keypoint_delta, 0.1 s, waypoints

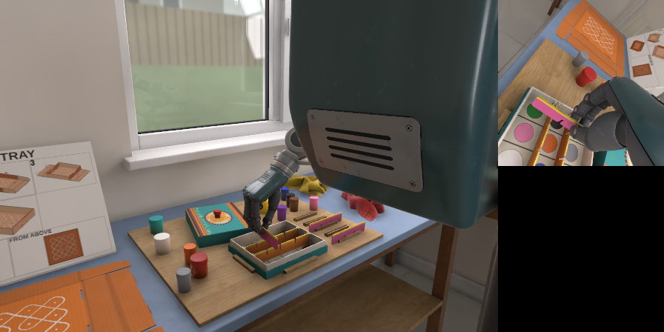R 25 338 692, -7 100 -3, -86 -8 -51, 0, tips 16 41 125, 24 54 125, 7 54 125, -10 41 58, -22 41 52. Base. Camera 422, 0 26 97, 100 1 0

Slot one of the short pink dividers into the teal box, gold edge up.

R497504494500500499501500498t501508497i499496499m500495498r500500500l500500500 B500500500
